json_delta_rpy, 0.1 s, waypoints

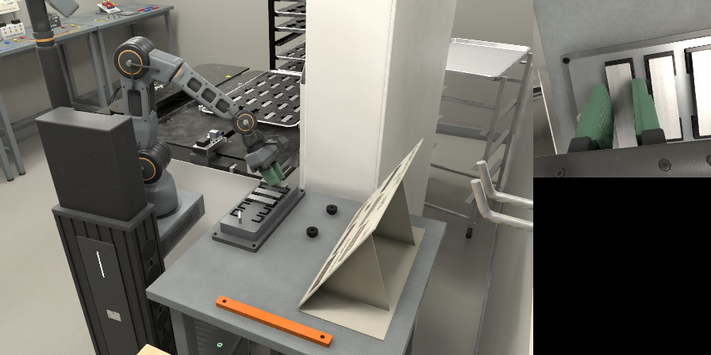R 130 -384 983, -5 -51 -86, -99 11 0, 21. Base. Camera -981 -821 1660, 80 34 -49, 37 -93 -3

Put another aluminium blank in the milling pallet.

{"arm": {"position": {"x": 0.5, "y": -0.4, "z": -0.2}, "rotation": {"roll": 2.0, "pitch": -0.1, "yaw": 0.0}, "grip": 0.10}, "base": {"forward": 0.7, "left": 0.0, "turn_left": 0.0}}
